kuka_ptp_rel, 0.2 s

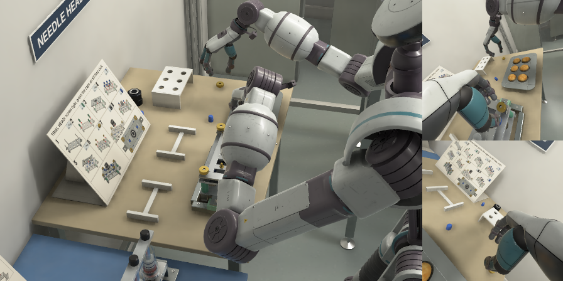R joints 34 44 4 82 59 -78 -31, 702 -571 122, 0 -1 -100, 92 39 0, 44, tips 21 26 153, 33 90 155, 9 91 155. L joints 56 8 -65 116 26 -93 41, 490 -236 174, 1 0 -100, -77 63 0, 35, tips 21 -30 153, 34 -86 155, 9 -85 154. Torso joints 555. Base. Camera 41 1201 1349, 28 -72 -64, -94 -35 -3

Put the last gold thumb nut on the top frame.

R: PTP_REL {A1 5.58, A2 0.78, A3 -2.10, A4 -10.88, A5 5.24, A6 -1.35, A7 -13.56}
R: GRIP(44.2)
L: PTP_REL {A1 -0.79, A2 4.57, A3 1.95, A4 3.92, A5 2.40, A6 0.69, A7 -2.18}
L: GRIP(37.9)
L: SET_middle({middle_x 0.0, middle_y -1.1, middle_z 0.6})
